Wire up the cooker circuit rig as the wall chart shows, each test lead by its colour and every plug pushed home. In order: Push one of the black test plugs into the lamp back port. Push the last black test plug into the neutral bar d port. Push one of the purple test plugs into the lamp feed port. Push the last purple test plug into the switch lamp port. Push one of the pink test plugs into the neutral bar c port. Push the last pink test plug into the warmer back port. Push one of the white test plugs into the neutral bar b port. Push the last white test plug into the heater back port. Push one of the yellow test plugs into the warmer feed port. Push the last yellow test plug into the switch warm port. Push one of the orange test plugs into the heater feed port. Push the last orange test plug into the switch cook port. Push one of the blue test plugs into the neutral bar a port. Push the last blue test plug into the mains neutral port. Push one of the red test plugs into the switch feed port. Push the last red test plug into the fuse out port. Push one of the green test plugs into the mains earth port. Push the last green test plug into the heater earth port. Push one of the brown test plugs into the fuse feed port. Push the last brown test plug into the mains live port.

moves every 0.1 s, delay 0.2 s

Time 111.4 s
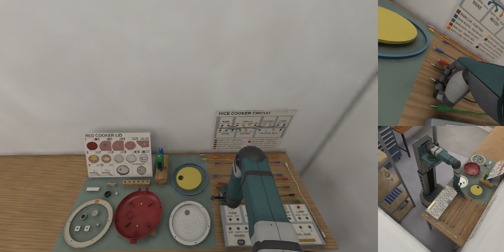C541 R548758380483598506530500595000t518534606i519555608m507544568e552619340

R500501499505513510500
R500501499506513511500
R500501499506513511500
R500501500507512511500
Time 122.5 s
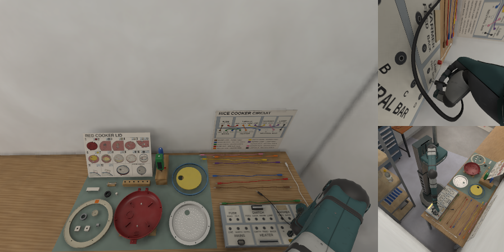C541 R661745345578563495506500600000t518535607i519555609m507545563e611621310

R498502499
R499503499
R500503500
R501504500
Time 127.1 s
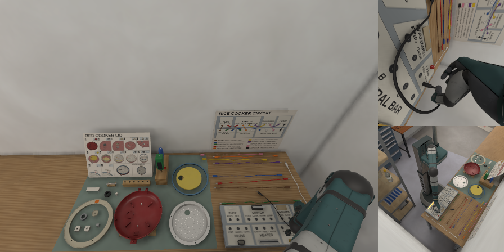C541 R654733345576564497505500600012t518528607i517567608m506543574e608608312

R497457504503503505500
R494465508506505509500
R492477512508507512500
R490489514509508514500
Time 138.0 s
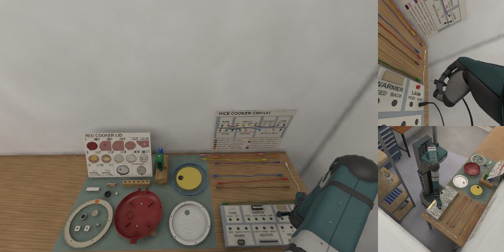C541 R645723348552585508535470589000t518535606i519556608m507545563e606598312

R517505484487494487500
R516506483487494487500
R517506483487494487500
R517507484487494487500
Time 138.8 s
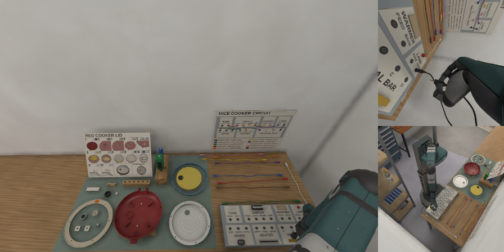C541 R659730335579561493511497599000t518535606i519556608m507545563e613609307

R500510500t502515492i503485490m500501499
Rt501511494i502488492
Rt501509495i502489493
hold
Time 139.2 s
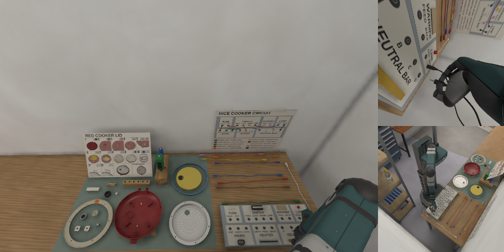C541 R660736333581558492510500599000t518535607i519556608m507546562e613614306

Rm500499501
hold
hold
hold
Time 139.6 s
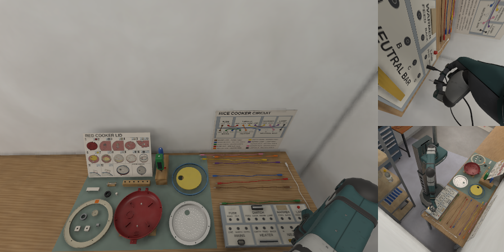C541 R660736333581558492510500599001t518535607i521555608m507545562e613614306

hold
hold
hold
Rt503510495
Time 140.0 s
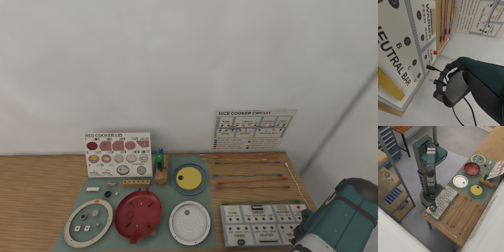C541 R660736333581558492510500599001t518535607i521555608m507545563e613614306

hold
R500505500
R499513500
R499518501
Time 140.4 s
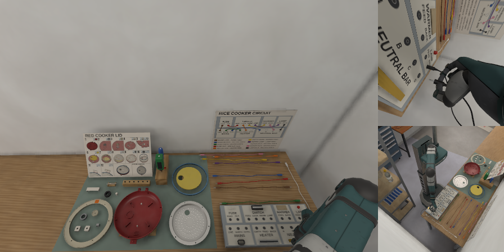C541 R660736334581558492510500599001t518534607i521555608m507545563e614614306

R499515501500499500500
R499510501
R499506501
R499504500500500500500
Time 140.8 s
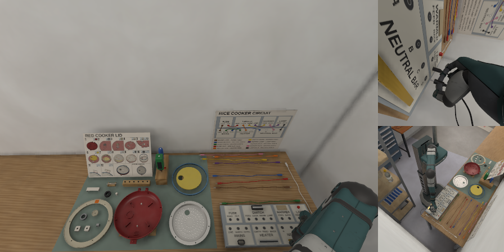C541 R660742334581558492510500600001t519534607i521555608m507545563e613620307

R499502499
R499501499
R498501499
R498501499
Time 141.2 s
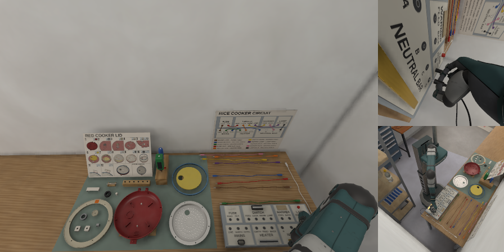C541 R659744334581558492510500600001t519535607i521555608m507545563e613622307

R498501499
R498502498t503513494i501488492
R497502498t503515493i501486490
R498502499t503517491i502485489
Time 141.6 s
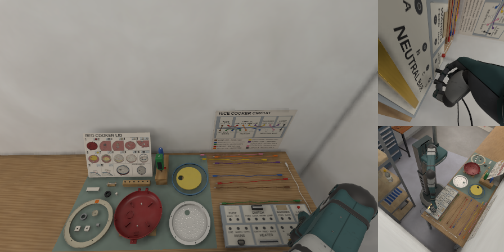C541 R659744333581558492510500600001t518535607i521555608m507545563e613622307

Rt503518489i504484488
R501503500t504520488i505482487
R501504501t504521487i505481485
R501504501i505481486
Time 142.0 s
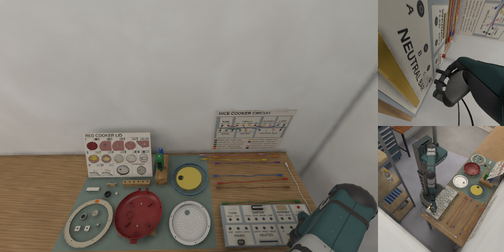C541 R658744333581558492509500600000t519535607i519555608m507545563e614622307

hold
hold
hold
hold
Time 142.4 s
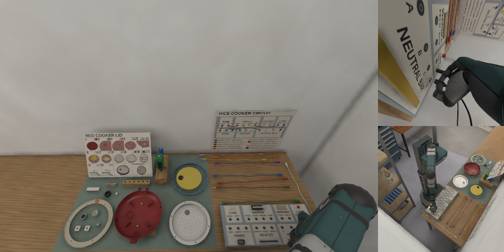C541 R659744334581558492509500600000t518535606i519555608m507545563e614622307

hold
hold
R501497500
R501490500
R501485501
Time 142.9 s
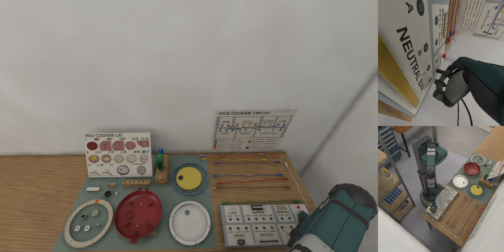C541 R659744334581558492509501600000t519535606i519555608m507545563e614621307

R500486499
R500492499
hold
hold
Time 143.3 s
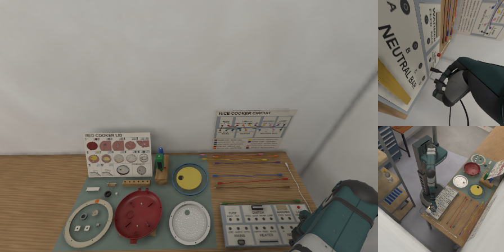C541 R659739333581558492510500600000t520535606i519555608m507545563e614617307

hold
hold
R501501500500499497500
R501504500500498494500
R501507500499497490500
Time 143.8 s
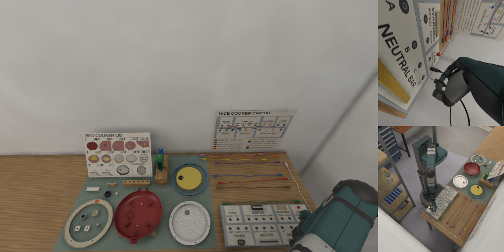C541 R659739333581558492509500600000t520535606i519555608m507545563e613617307

R500508500499496488500
R500508500499497489500
R500506501500498492500t502520488i505481485
R501504501500498494500
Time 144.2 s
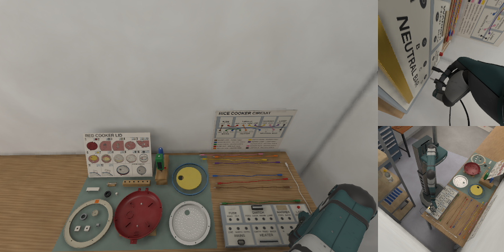C541 R659741333589546496505500600000t520535606i519555608m507545563e613626307

R500502500500499496500
R500502500
R500503500
R499503500
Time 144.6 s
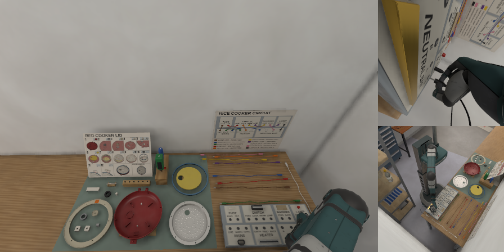C541 R660742334592539497503500600000t520535606i519555608m507545563e613630307

R499502499
R498501499
R498501499
R498501499
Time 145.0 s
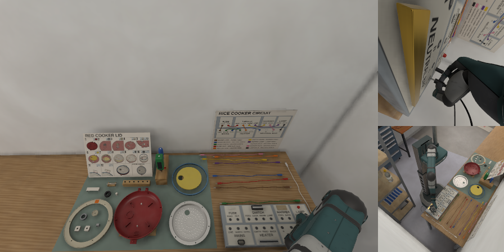C541 R660743334592539497503500600000t520535606i519555608m507545563e613631307

R498500499
R498500498
R498501499
R499502499
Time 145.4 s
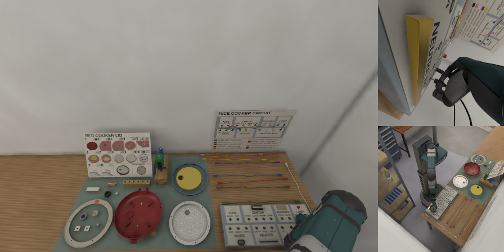C541 R659744333592539497503500600000t520535606i519555608m507545563e613631307

R500502500
R500503500
R501503500
hold
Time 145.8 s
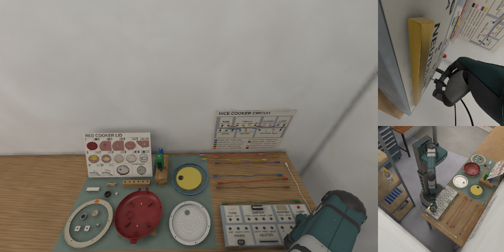C541 R659744333592539497503500600000t519536606i519555608m507545563e613631307

R500501500
hold
hold
hold
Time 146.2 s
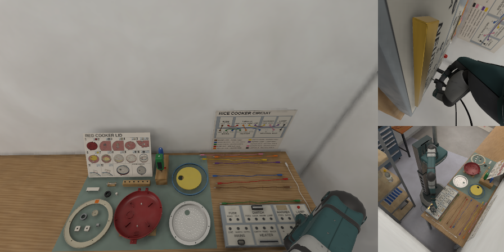C541 R659744333592539497503500600000t520536606i519555608m507545563e613632307

R500501500500501502500
R501502500500501505500
R501502499500502509500
R500501499500503511500
R499500499501504512500t501520489i505480484
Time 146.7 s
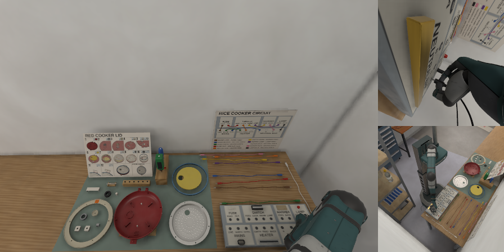C541 R659745333590543496504500600000t519536606i519555608m507545563e613629307

R499499499501504512500
R498499499501504512500
R498500499500504511500
R497502499500503508500
